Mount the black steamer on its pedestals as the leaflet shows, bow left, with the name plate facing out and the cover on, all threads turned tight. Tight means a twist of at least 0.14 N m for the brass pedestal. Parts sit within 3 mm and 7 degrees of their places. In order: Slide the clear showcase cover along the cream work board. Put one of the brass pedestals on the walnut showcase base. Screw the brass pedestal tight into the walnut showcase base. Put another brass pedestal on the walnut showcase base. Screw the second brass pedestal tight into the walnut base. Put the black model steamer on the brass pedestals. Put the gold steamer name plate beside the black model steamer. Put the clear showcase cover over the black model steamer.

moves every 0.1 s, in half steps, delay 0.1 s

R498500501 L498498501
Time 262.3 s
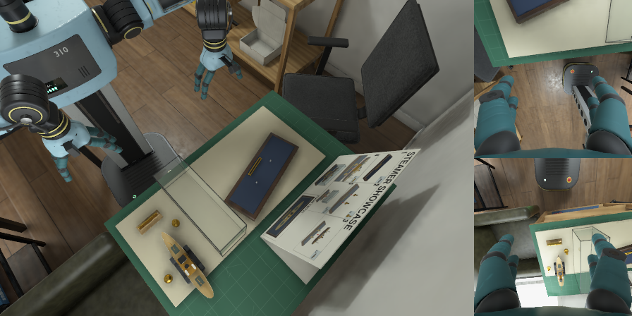C563 R407644323500600500581500559112t519434631i519566631m481566631r481434631e334601302 L485650390500600500419500441112t519566631i519434631m481434631r481566631e474617462

B502503501
B506510503
B511521506
R506500502 B516531509
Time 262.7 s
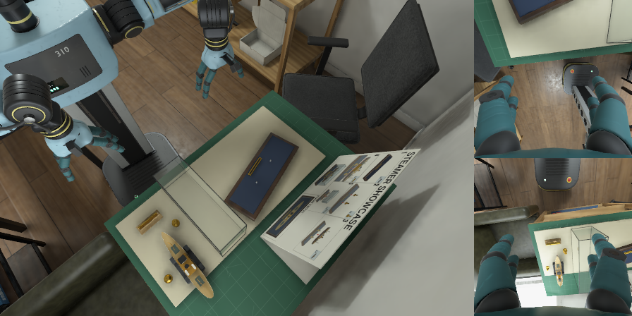C563 R410644324500600500580500560112t519434631i519566631m481566631r481434631e337601302 L487649391500600500420500440112t519566631i519434631m481434631r481566631e476617463

B521540511
B526547513
B528553515
B530556516
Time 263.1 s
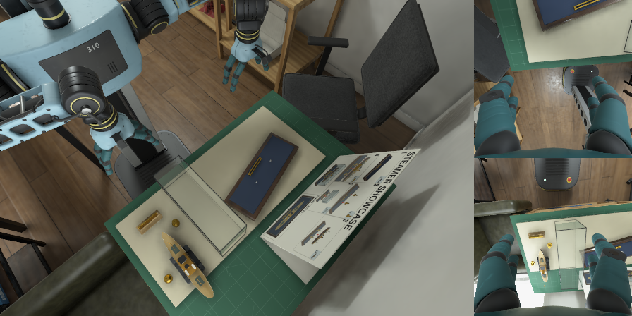C563 R434644329500600500578500562112t519434631i519566631m481566631r481434631e359601304 L509650398500600500422500438112t519566631i519434631m481434631r481566631e493617469

B530558516
B530557516
B529554515
R494498500 B527550514
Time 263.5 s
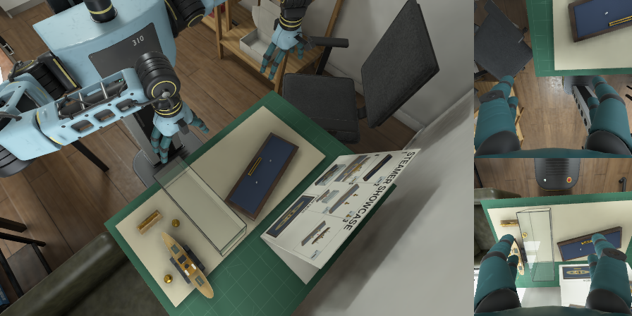C563 R466644337499600500575500566112t519434631i519566631m481566631r481434631e392601309 L538650411500600500425500434112t519566631i519434631m481434631r481566631e517617481

B523543512
B518535510
B513526507
L490496499 B508515504
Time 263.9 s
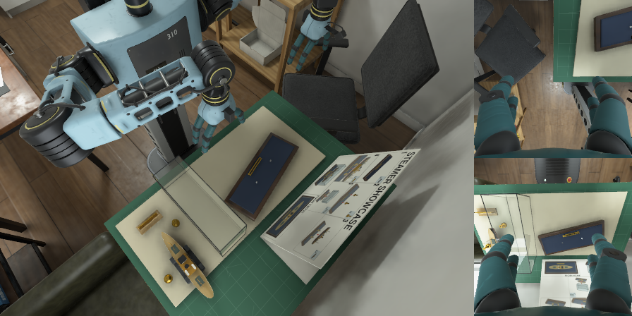C563 R489644344499600500573500569112t519434631i519566631m481566631r481434631e416601313 L558650420499600500427500431112t519566631i519434631m481434631r481566631e536617490

hold
hold
hold
hold
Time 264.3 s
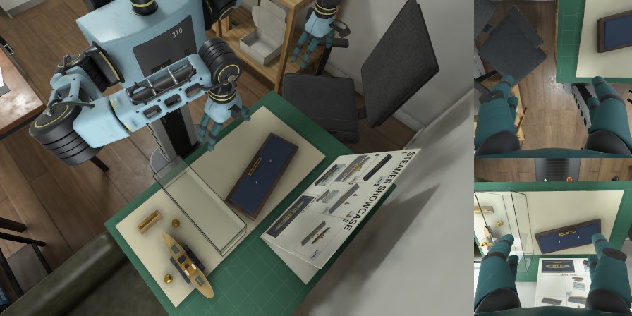C563 R490644345500600500572500569112t519434631i519566631m481566631r481434631e421601314 L559650421500600500428500431112t519566631i519434631m481434631r481566631e540617491

hold
hold
hold
hold
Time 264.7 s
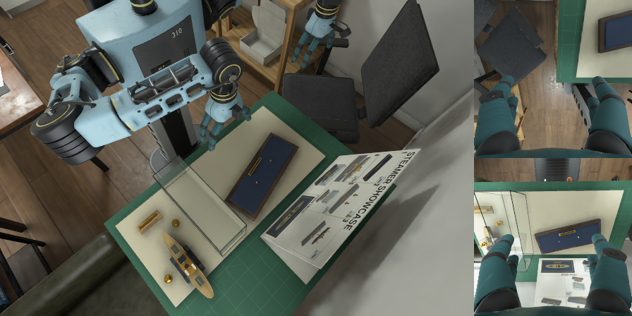C563 R491644345499600500572500569112t519434631i519566631m481566631r481434631e422601315 L560650421499600500428500431112t519566631i519434631m481434631r481566631e540617492

hold
hold
hold
R489502487
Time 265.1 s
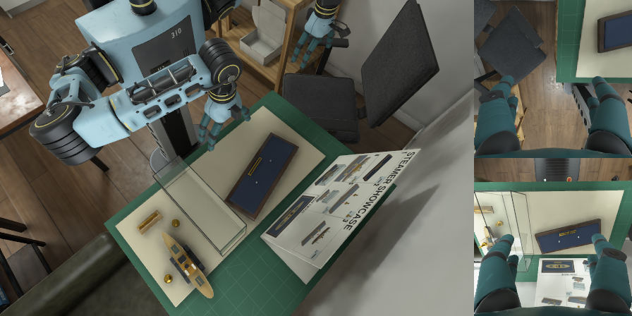C563 R491644345500600500572500569112t519434631i519566631m481566631r481434631e422601315 L559650421500600500428500431112t519566631i519434631m481434631r481566631e540617491

R478506469
R462516437
R446528412
R437548394
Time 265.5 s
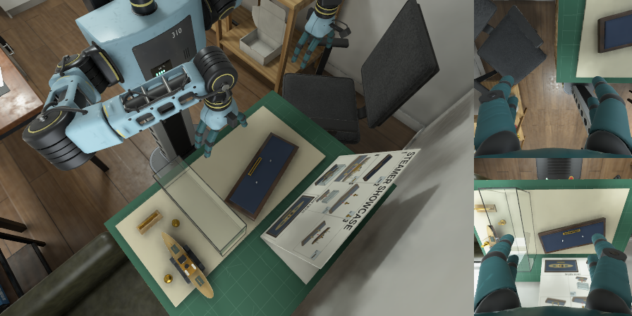C563 R487646339500600500572500569112t519434631i519566631m481566631r481434631e418603313 L559650421500600500428500431112t519566631i519434631m481434631r481566631e540617491

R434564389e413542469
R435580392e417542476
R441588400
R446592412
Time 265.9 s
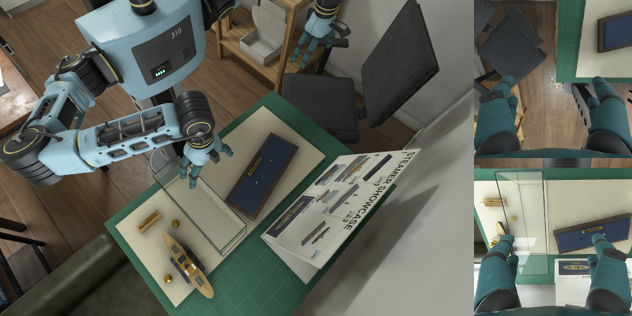C563 R478656321500600501572499569112t519434631i519566631m481566631r481434631e404609307 L559650421500600500428500431112t519566631i519434631m481434631r481566631e540617492

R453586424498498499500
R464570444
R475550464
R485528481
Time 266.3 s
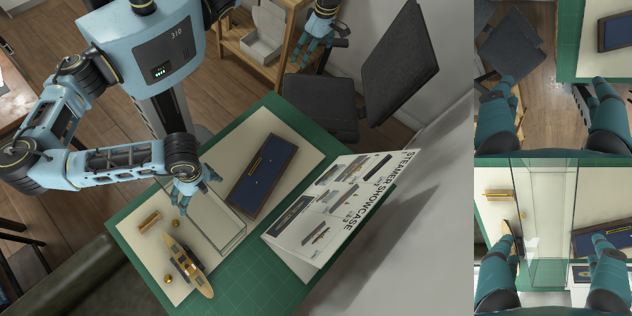C563 R471670309500600501572499570112t519434631i519566631m481566631r481434631e395617305 L559650421500600500428500431112t519566631i519434631m481434631r481566631e540617492

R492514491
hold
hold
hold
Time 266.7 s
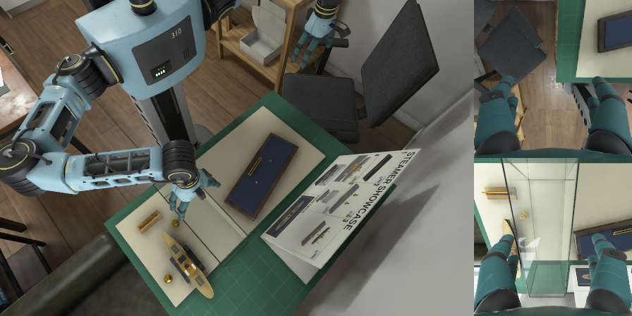C563 R470672307500600500572500570112t519434631i519566631m481566631r481434631e393618305 L559650421500600500428500431112t519566631i519434631m481434631r481566631e540617492

hold
hold
R498498501
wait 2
R498498493
R498498485500502500500
R501500475
R502500471
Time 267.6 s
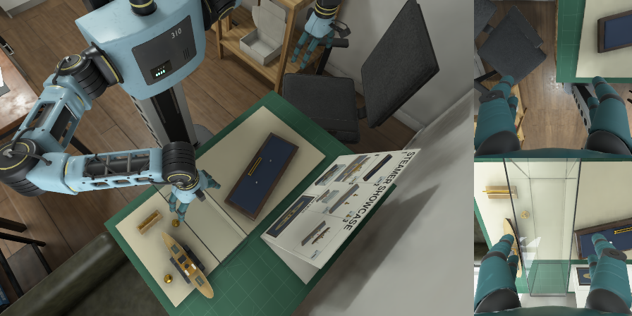C563 R470672306500600500572500569112t519434631i519566631m481566631r481434631e393618305 L559650421500600500428500431112t519566631i519434631m481434631r481566631e540617491

R502500471
R501500475
R501500484
hold
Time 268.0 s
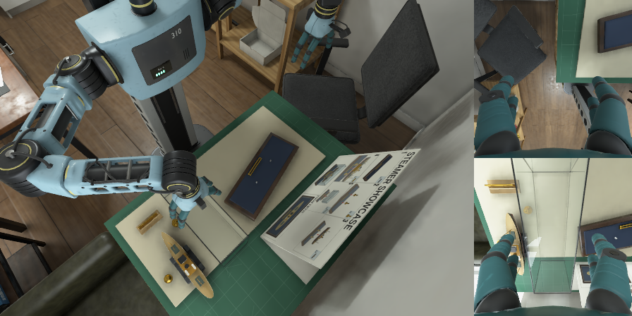C563 R470672301500600500572500569112t519434631i519566631m481566631r481434631e393619305 L559650421500600500428500431112t519566631i519434631m481434631r481566631e540617491

hold
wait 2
R498506499
R499514498500502500500
R501530498
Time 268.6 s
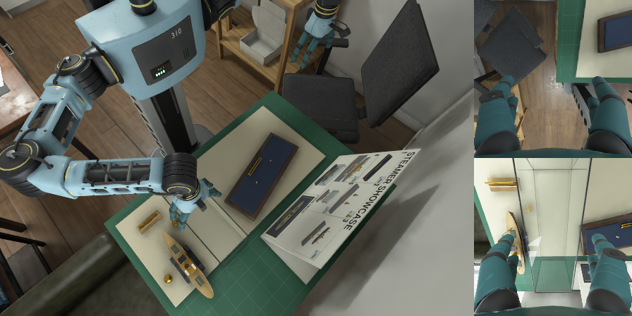C563 R471673300500600500572500569112t519434631i519566631m481566631r481434631e394619305 L559650421500600500428500431112t519566631i519434631m481434631r481566631e540617492

R501544498
R501554498
R498556499e502512499
R498544499
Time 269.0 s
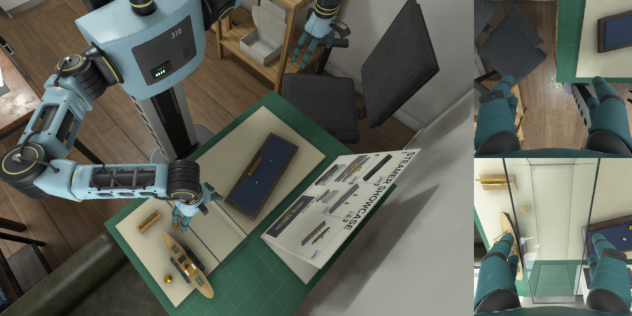C563 R471680300500600500573500568112t519434631i519566631m481566631r481434631e394621305 L559650421500600500428500431112t519566631i519434631m481434631r481566631e540617491

R498532501
hold
R498508501
hold
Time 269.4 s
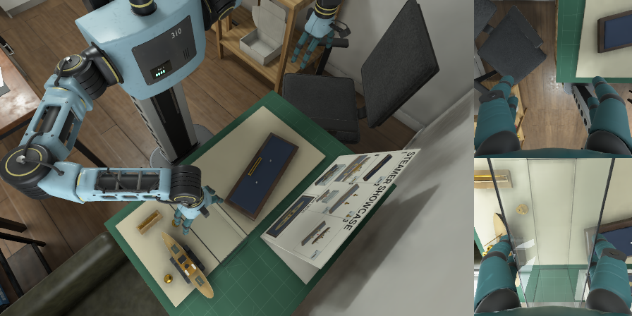C563 R471685300500600500573500568112t519434631i519566631m481566631r481434631e395622305 L559650421500600500428500431112t519566631i519434631m481434631r481566631e540617492

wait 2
Rt500512500i500488500m500488500r500512500
hold
Rt500506500i500494500m500499500r500509500
Rt500505503i500487504m500487504r500512504
